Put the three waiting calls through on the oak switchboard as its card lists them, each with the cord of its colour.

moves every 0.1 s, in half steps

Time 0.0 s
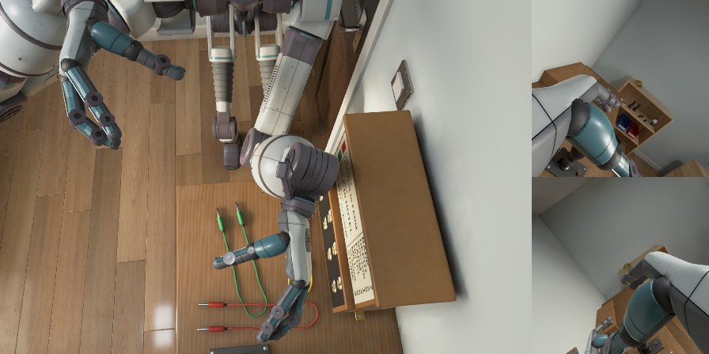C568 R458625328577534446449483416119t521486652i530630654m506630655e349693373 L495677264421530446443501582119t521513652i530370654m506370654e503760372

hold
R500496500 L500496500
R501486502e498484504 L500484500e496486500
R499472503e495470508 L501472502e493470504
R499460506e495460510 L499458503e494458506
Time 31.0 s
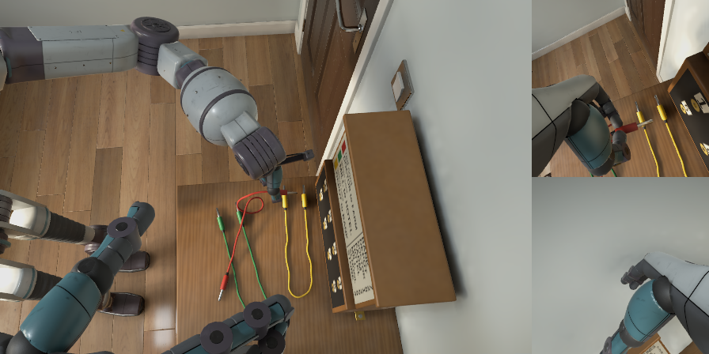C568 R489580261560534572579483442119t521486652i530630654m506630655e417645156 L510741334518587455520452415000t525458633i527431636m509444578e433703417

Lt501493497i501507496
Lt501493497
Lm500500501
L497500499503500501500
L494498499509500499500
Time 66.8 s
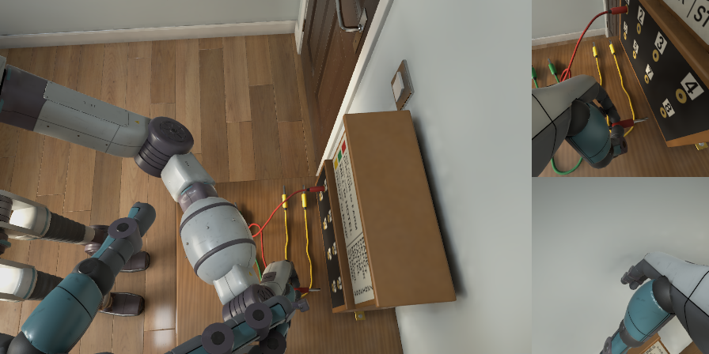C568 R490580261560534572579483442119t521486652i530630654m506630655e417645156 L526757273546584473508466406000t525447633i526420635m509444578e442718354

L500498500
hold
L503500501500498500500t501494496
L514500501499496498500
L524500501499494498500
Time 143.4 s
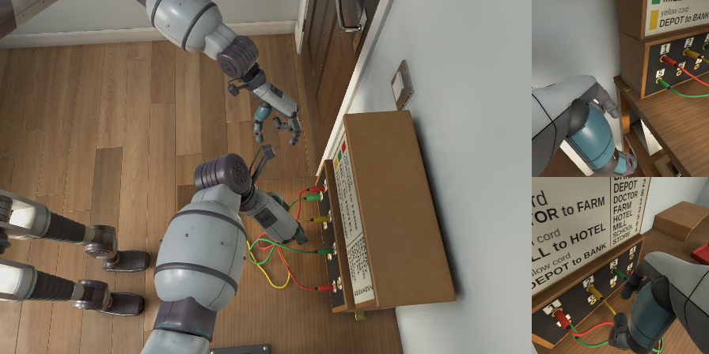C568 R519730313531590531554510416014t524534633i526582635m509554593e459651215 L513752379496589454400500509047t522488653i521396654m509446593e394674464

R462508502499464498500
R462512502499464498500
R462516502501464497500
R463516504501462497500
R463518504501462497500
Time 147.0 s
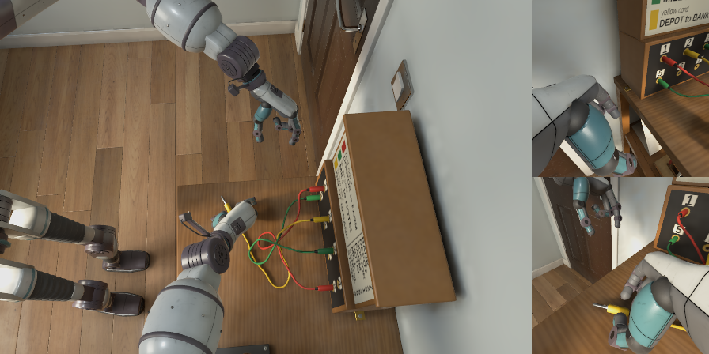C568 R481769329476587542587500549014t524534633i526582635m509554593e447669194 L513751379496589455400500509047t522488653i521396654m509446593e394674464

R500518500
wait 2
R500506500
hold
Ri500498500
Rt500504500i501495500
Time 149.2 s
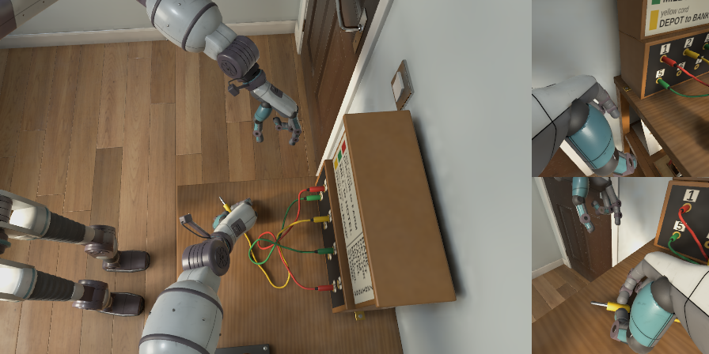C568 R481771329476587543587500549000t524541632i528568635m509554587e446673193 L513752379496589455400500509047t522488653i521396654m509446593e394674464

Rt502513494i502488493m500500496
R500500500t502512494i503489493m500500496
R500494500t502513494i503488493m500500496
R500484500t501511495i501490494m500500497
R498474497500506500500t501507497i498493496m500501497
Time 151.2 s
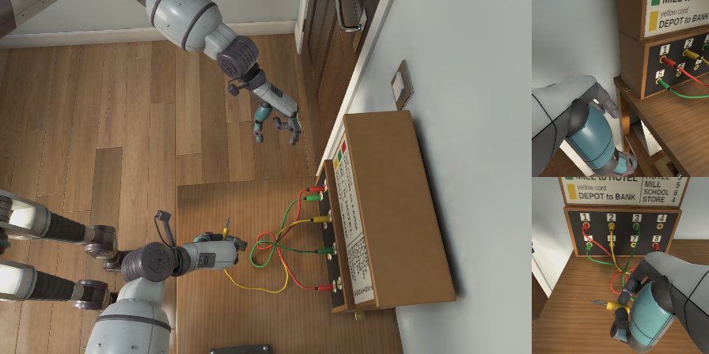C568 R480752304512588547597500475000t525542633i529568636m509556579e433676176 L513751379496589455400500509047t522488653i521396654m509446593e394674464

R502498477498516501500t502515493i502485491e565370540
R503496475498516501500e544402534
R505498474496516500500e519456516
R508498467498522501500t502514493i503486492e504494502
R512496458498532501500t502512494i503488493e498508497
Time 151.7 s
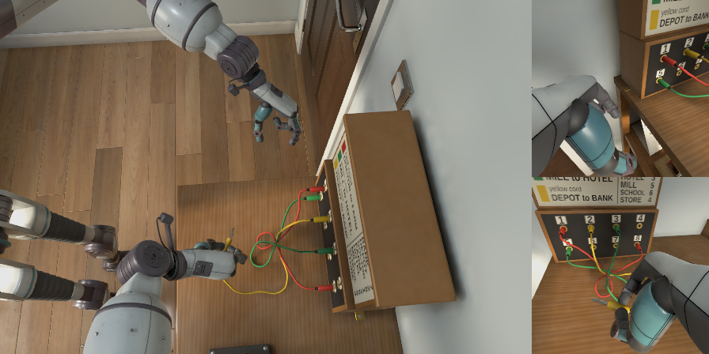C568 R481751297519588544591500460000t525542633i527568636m509556579e441658181 L513752379496589454400500509047t522488653i521396654m509446593e394674464

R517496452498536501500t502508496i502492495m500500499e497510499
R522496456498538501500
R524500459498538501500t502509495i500490494
R528498462497538499500t502511495i501489494
R535500465497538499500t502513494i502488493m500500501
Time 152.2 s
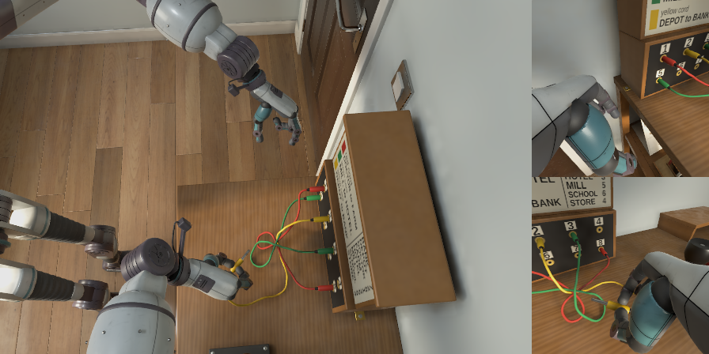C568 R488750285533588535572500431000t525542633i528568636m509556578e441661181 L513752379496589455400500509047t522488653i521396654m509446593e394674464

R537504468498538501500t502514493i502486492
R544504476500538500500t502515493i502486491
R549504484500538500500i500485491
R550506497498538501500e529516550
R550508509498538501500e534516563
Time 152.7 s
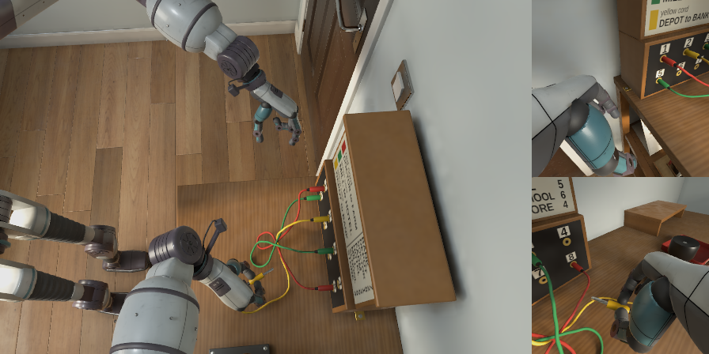C568 R500752278542588521544501410000t525542633i528568636m509556579e445666189 L513752379496589455400500509047t522488653i521396654m509446593e394674464

R550508516497536499500e540508572
R548512520498536501500e541498578
R549510526503530501500e533498569
R549508531507520503500
R545516536511514507500
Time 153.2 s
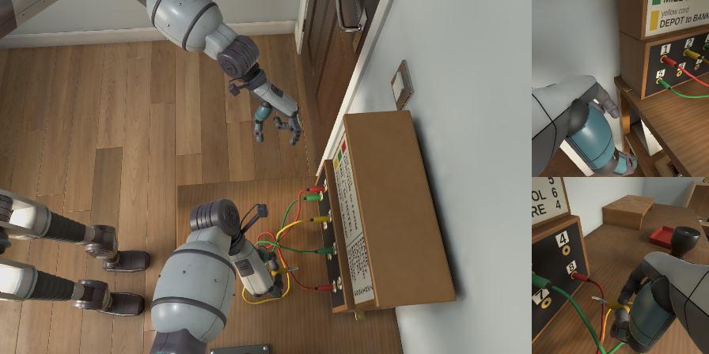C568 R513754284545589510516503401000t525542633i528568636m509556579e454667206 L513752379496589455400500509047t522488653i521396654m509446593e394674464

R547516539514512508500
R545516538514510508500
R539514537513508506500t501516493i503484491
R525508525509504504500
hold
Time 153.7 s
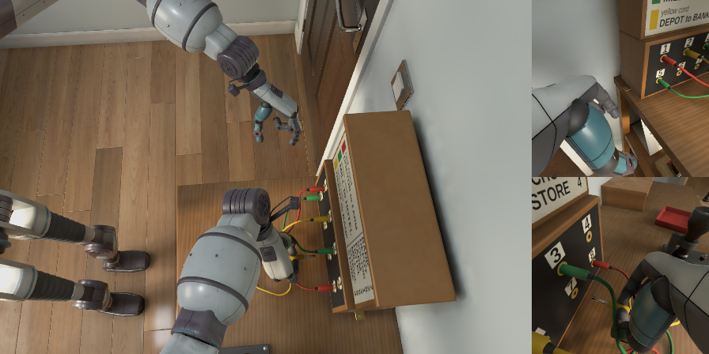C568 R524759294540590516507515401000t524542633i527568636m509556579e456672216 L513752379496589455400500509047t522488653i521396654m509446593e394674464

R500498500502500499500
Rt501512495i502488493m500500499
Rt501508496i502491495
hold
R503500501501500502500
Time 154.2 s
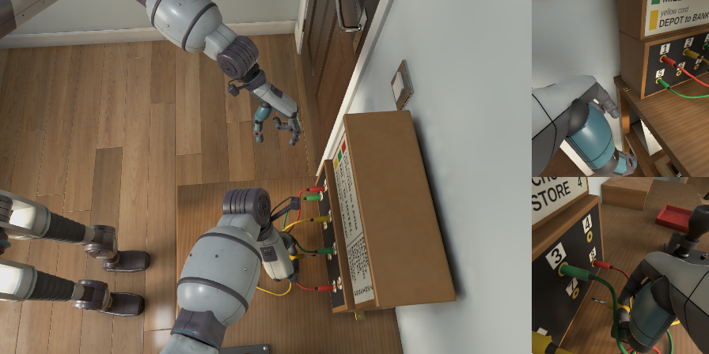C568 R524758294540590517507515401000t524542634i527568637m509556578e456672215 L513752379496589455400500509047t522488653i521396654m509446593e394674464

R506500499500498504500m500500501
R512500497498498508500
R517498497498496513500
R522498498500496512500
R525498499500498507500
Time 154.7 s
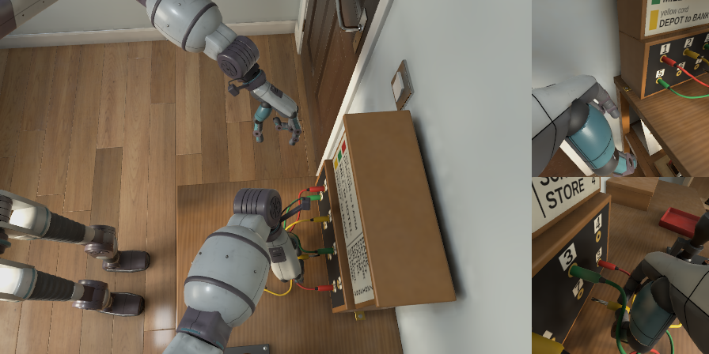C568 R527758293533593518509516402000t524542634i528568637m509556579e457670217 L513751379496589455400500509047t522488653i521396654m509446593e394674464

R516500499
hold
Rt501509496
Rt501511495i502489494
Rt501513495i502487493
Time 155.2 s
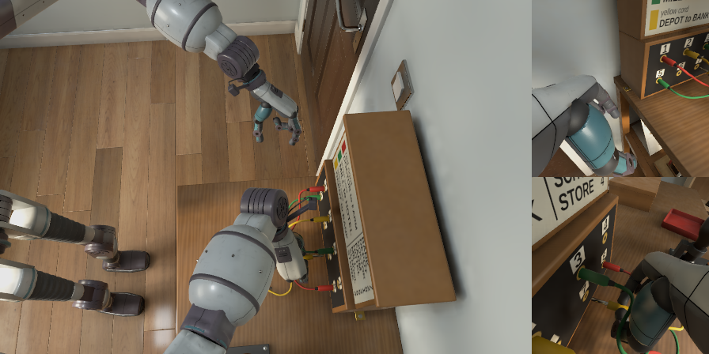C568 R529758293532593518509516402000t524542634i528568637m509556579e457670218 L513752379496589455400500509047t522488653i521396654m509446593e394674464

Rt501514494i502486492
Rt502515493i503485491
Rt502512494i503487492m500500499
R503500501501502502500t501509496i502491495
R504500502501506502500
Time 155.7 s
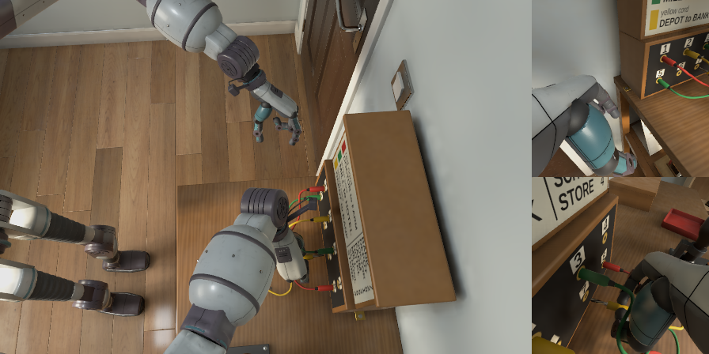C568 R529758293532593518508516402000t524542634i529568637m509556578e457670218 L513752379496589455400500509047t522488653i521396654m509446593e394674464

R510500501
R517502501
R520500502498502501500
R518500503m500500501
R513498502
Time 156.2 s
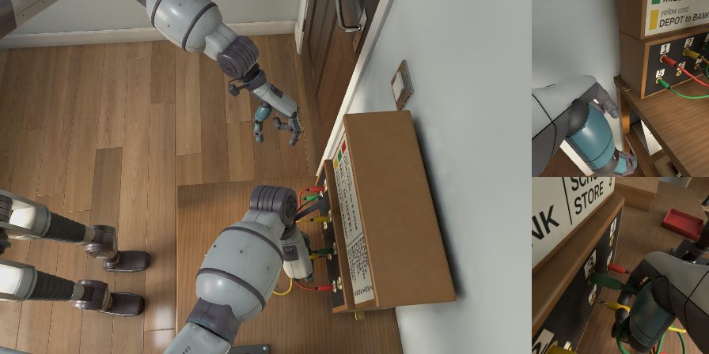C568 R533758294531594516505515401000t524542634i528568637m509556578e458671222 L513752379496589455400500509047t522488653i521396654m509446593e394674464

hold
hold
hold
hold
R506502501493500500500t502510496i502489494
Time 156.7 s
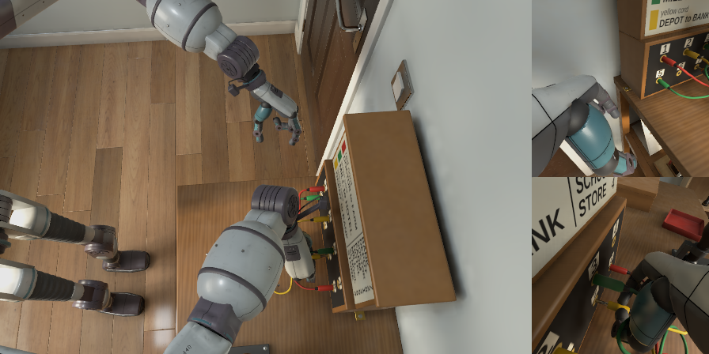C568 R534758293532594516505515401000t524542634i528568637m509556579e458671222 L513752379496589455400500509047t522488653i521396654m509446593e394674464

R511500503486500497500t502511495
R509500504491502489500t502512494i502487492
R509500504497502480500t502514493i502485491
R510502501501502486500t503516492i503484490
R514502501t503518491i504482489
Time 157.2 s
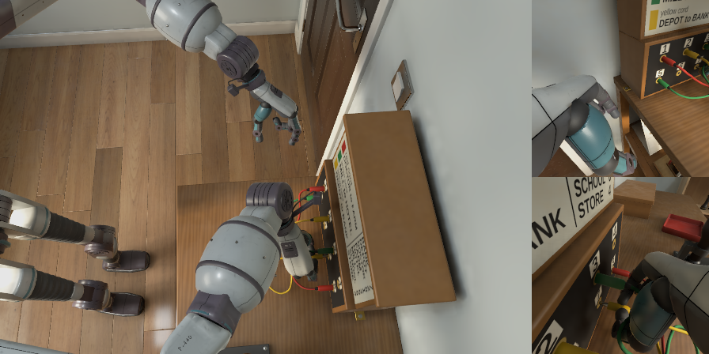C568 R536758294541591511505509401000t523542634i527568637m509556579e459671225 L513751379496589455400500509047t522488653i521396654m509446593e394674464

R515500502499500498500t504520490i504480487
R515500502t504522488i505478485
R517500501
R519502500
R521502499
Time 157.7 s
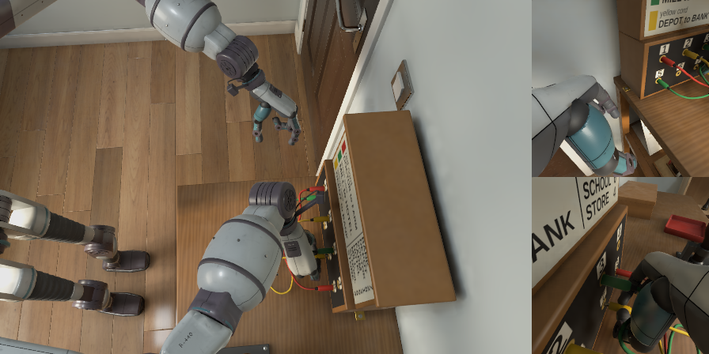C568 R538758294541591510505509401000t521543633i527568637m509556579e459671226 L513751379496589455400500509047t522488653i521396654m509446593e394674464

R522502501
R524502501
R522502501
R522502501
R522502501
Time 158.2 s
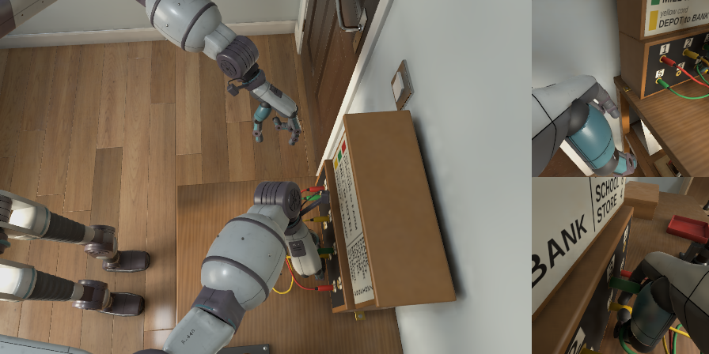C568 R541758294541591510505509401000t520543633i527569637m509556579e460671228 L513751379496589455400500509047t522488653i521396654m509446593e394674464

R522502501
R524502501
hold
hold
R512504500
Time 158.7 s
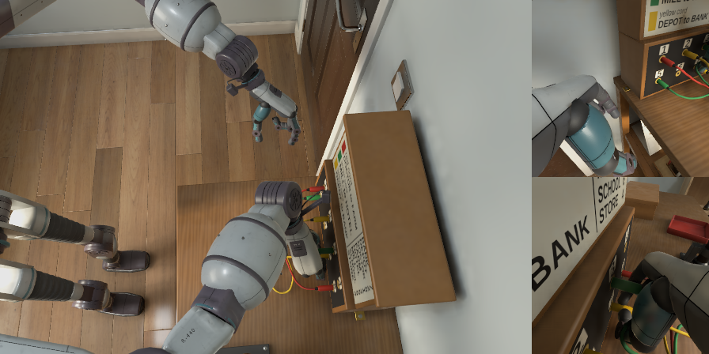C568 R541758294541590510505509401000t519543633i527569637m509556579e460671228 L512751379496589455400500509047t522488653i521396654m509446593e394674464

R503504498
hold
R504504500
hold
hold
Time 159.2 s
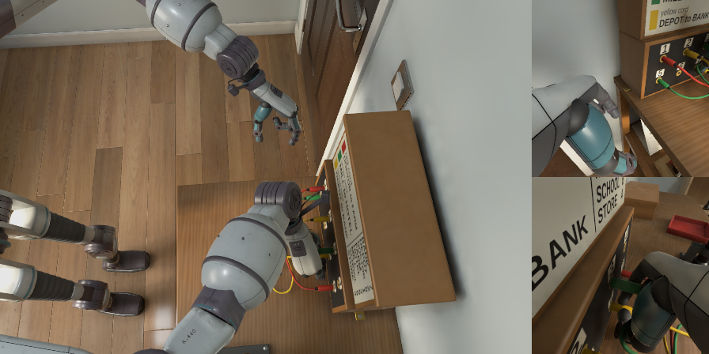C568 R541758294542590510505509401000t520543633i527569637m509556579e460671228 L513752379496589455400500509047t522488653i521396654m509446593e394674464

Rt507521489i505478485
R504504500t506514493i503487490m500499503
Rt505500498i500503496m500498509
Rt504490501i498515498m500500510
R504502500t504487503i498517499m500500508
Rt503487504m499500507
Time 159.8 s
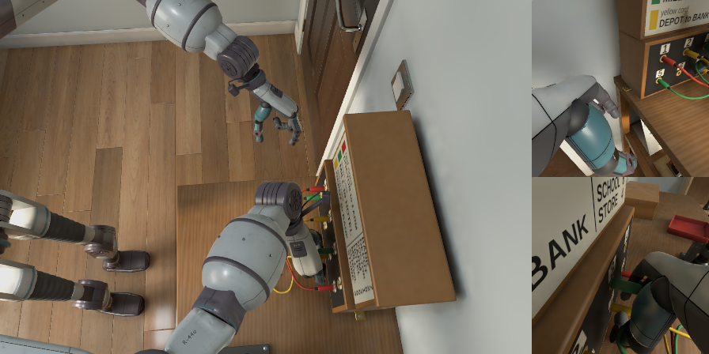C568 R541758294542590510505509401014t523534634i526583635m509555589e459671227 L513752379496589455400500509047t522488653i521396654m509446593e394674464

Rt502491500i499505500
hold
Ri500499500
R499502503t501498499
hold
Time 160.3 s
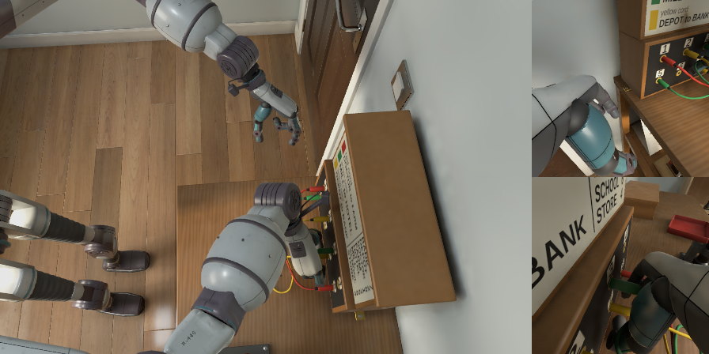C568 R541758294542590511506509401020t525529633i525585635m508554593e459671227 L513752379496589455400500509047t522488653i521396654m509446593e394674464

Rt501499500
R498500501t501500500
R482496502t500501500
R465492500
R455488495
